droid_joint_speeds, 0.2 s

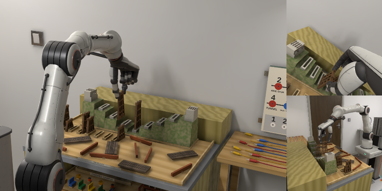R joints -12 19 79 -23 50 2, 760 148 1068, 6 0 -100, 100 4 6, 23, tips 21 36 176, 21 96 178, 9 64 89, -14 61 80, -31 59 72. Torso joints 428. Base. Camera -714 -717 1597, 85 43 -30, 46 -89 3

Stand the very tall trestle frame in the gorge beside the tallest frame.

[0.09, 0.26, -0.28, 0.11, -0.10, -0.10, 0.95, 0.000, 0.000, 0.000, 0.000, 0.000, 0.000, 0.000, 0.000, 0.000, 0.000, 0.000, 0.000, 0.000, 0.000, 0.000, 0.000, 0.000, 0.000, 0.00]
